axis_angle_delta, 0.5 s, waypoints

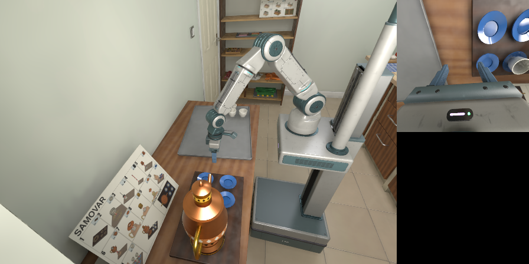R 479 267 120, 3 1 -100, -8 100 1, 71. Camera 304 965 827, 27 -75 -61, -96 -28 -8

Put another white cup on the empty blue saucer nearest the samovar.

position: -3.0 -19.6 0.3; rotation: -0.05 -0.22 -0.98 5.7
